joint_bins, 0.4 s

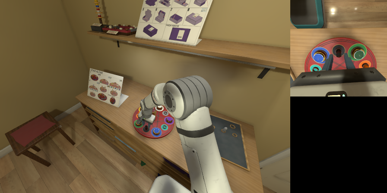R joints -54 37 105 0 37 50, 370 433 76, 1 1 -100, -7 100 1, 36. Torso joints 483. Base. Camera -6 197 743, 63 42 -65, 55 -83 0

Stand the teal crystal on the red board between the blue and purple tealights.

157 115 129 129 141 99 83 128 128 128 128
